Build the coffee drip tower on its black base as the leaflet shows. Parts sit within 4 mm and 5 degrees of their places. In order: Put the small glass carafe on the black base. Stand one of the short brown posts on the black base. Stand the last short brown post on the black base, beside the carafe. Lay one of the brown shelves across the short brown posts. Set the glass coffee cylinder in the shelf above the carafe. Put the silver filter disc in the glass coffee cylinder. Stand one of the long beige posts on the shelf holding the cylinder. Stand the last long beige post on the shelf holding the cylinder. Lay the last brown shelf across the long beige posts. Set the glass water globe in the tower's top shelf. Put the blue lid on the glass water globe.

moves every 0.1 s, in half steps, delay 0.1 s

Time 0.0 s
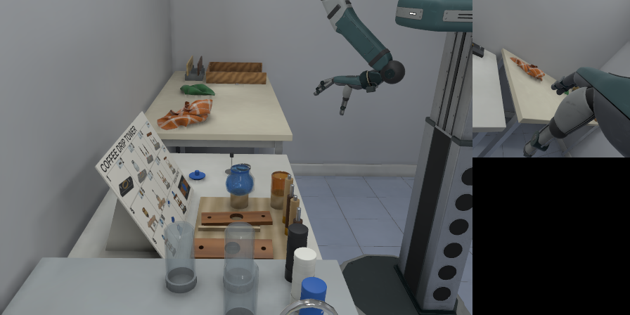C522 R583592613459588524429453553096t515488623i521606624m504606625e576496623

hold
B505500500
B517500500
B533500500
B547500500
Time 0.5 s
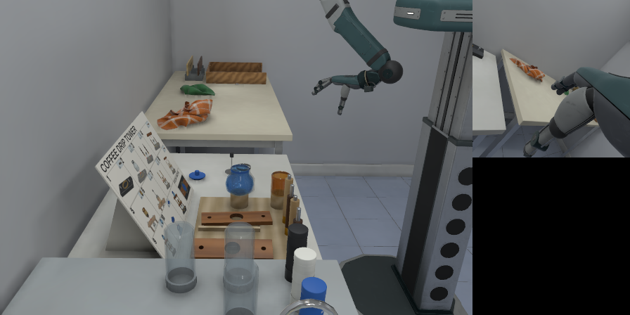C522 R580592613459588524430452553096t515488623i521606624m504606625e573496623

B554500499
B554500499
B547500500
B535500500
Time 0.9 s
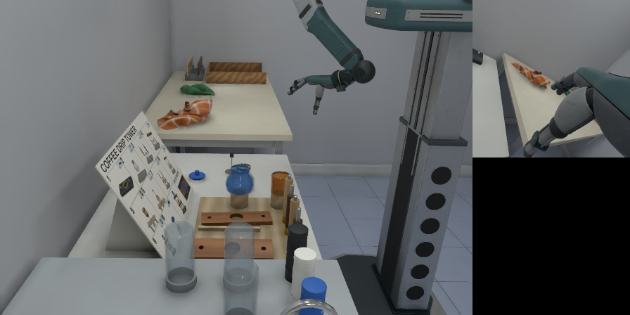C522 R560592613459588524429453553096t515488623i521606624m504606625e552496624

B518500500
B505500495
B499500485
B500500471
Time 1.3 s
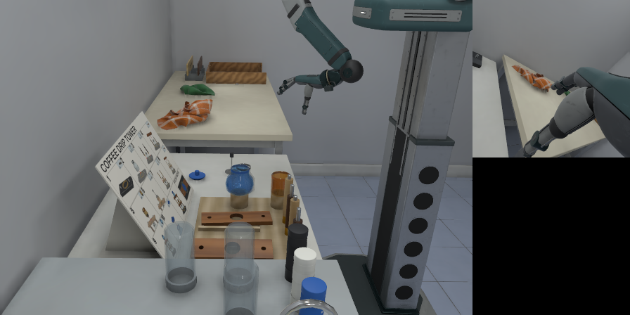C522 R551592614459588524430453553096t515488623i521606624m504606625e543496624

B501500457
R496502502 B502500445
B502500435
R504498502 B502500428
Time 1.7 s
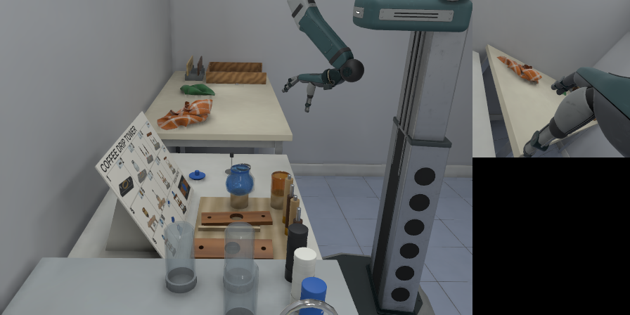C522 R556592624463588529437453562096t515488623i521606624m504606625e549496633

B502500423
B503500422
R500500500500500500500 B503500422
B502500426
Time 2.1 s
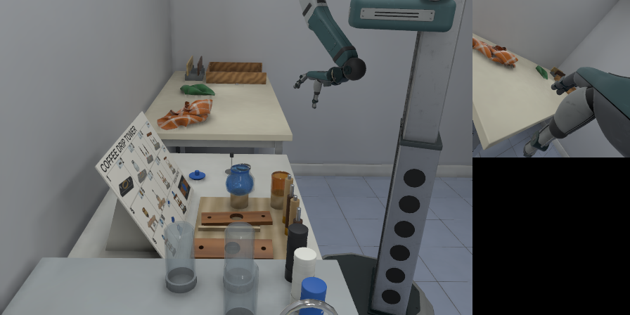C522 R567592639470588537453453575096t515488623i521606624m504606625e562496649

B502500432
B502500442
B502500452
B501500465
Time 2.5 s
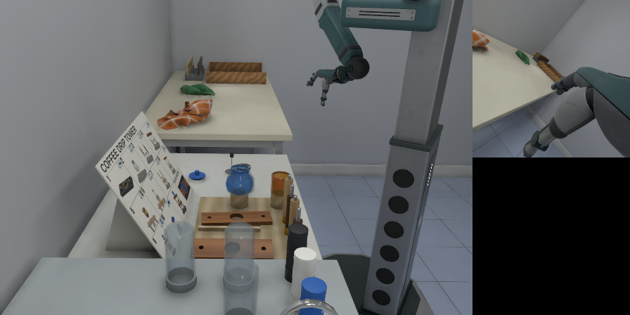C522 R579592649478588542468453582096t515488623i521606624m504606625e577496661

R499500498 B501500479
hold
hold
R498500501500500500500
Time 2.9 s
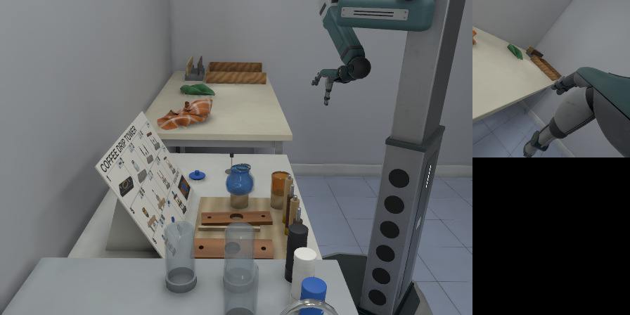C522 R583592651480588543472453584096t515488623i521606624m504606625e582496664

R500500500
hold
hold
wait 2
Ri501500500
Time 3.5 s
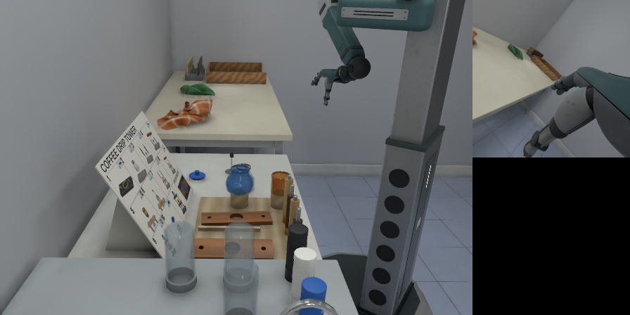C522 R583592651480588543472453584096t515488623i522605624m504606625e582496664

Ri502500500m501500500
Rm502500500
Rm502500500
hold
Ri501500500
hold
Rt500502501i501497501m500498500
R487502500497494499500t500505502i500495502
R467504501496488497500t500501500i500497501m500499500
R442504499494478496500t500508502i500495501m500496500
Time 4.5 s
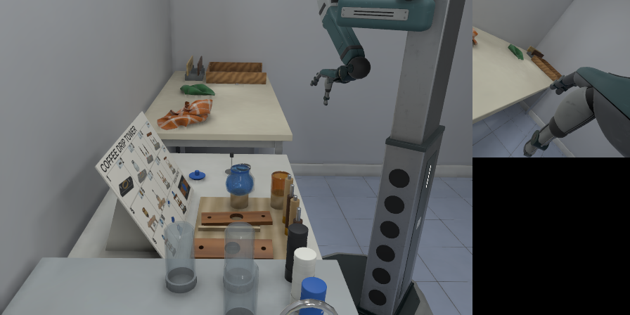C522 R582592651480588543472453584096t515489623i524604625m506605625e581495664

R419504497493472495500t500499500i500501500m500498500
R404504489490466494500
R396504479490464494500t500498499
R396500469492464493500
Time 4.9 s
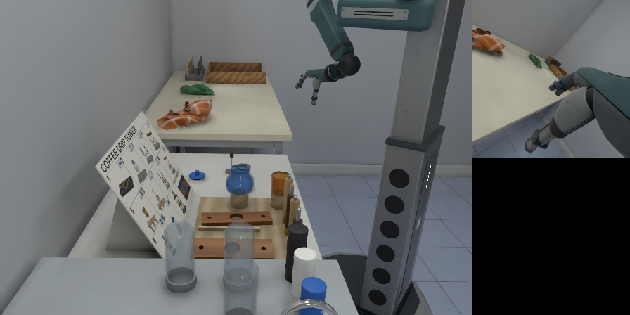C522 R566593650475591533454459578095t515492624i524602626m506603625e566487658

R397496461492464493500
R400494451491464491500
R403494443493464490500
R406490435493464490500
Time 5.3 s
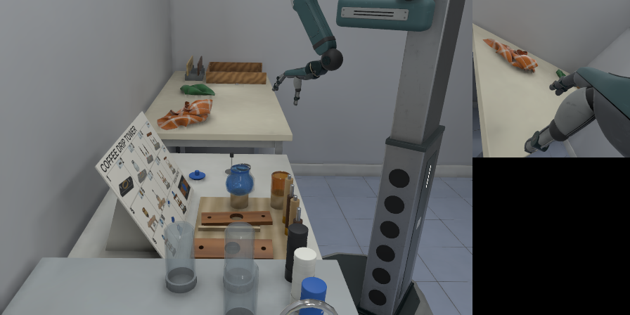C522 R545593642474594521432467566096t515492624i524603625m506603625e549476644

R410488428493464490500
R418486422496466491500
R424486417496466491500
R430484412496468491500
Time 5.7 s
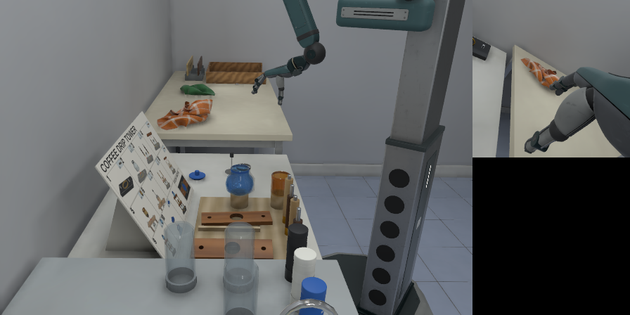C522 R527591628477597511416474547096t515492624i524603625m506603625e538465627

R437482406496468491500
R446480402497468490500
R450478398497468490500
R457476394497468490500
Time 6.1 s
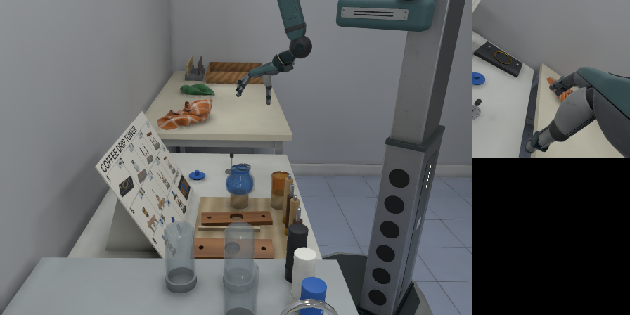C522 R515588612481598505406481529096t515492624i524603625m506603625e533455608

R464476393497470490500
R472474391499470489500
R480472390499470489500
R488472388500470491500
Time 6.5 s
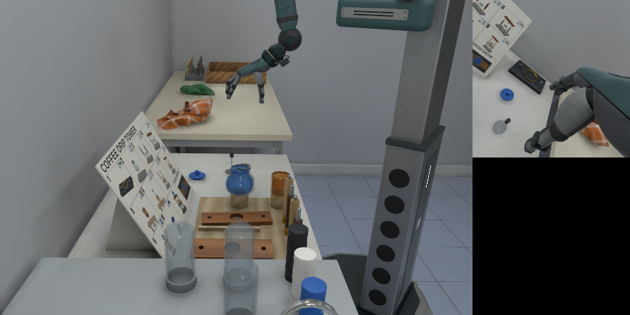C522 R506583588489599500401489505096t515492624i524603625m506603625e533446590

R494472387500470491500
R500470391500472491500
R506470397501474493500
R510476415501478493500
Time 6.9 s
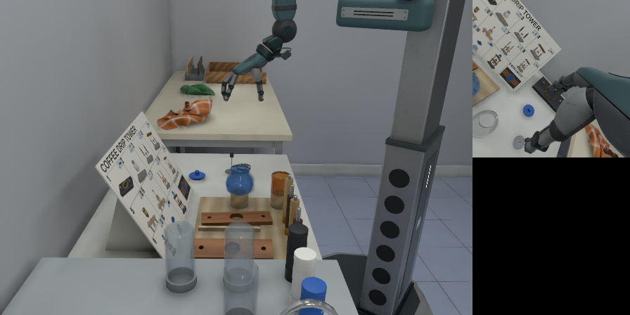C522 R505578568495600500401495486096t515492624i524603625m506603625e538437575

R509482436502484495500
R506490462501490497500
hold
hold
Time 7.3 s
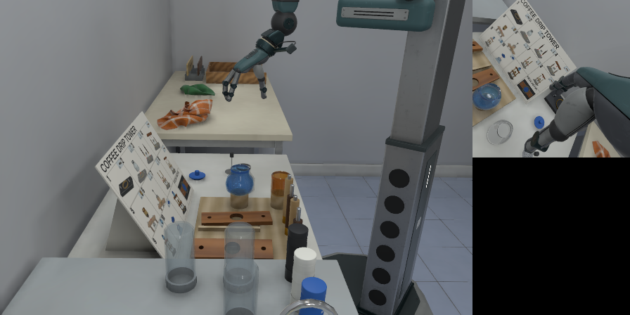C522 R506573552500600501404500471096t515492624i524603625m506603625e542433566

hold
hold
R500508500e500508500
R500518500e500520500
R500530500e500532500
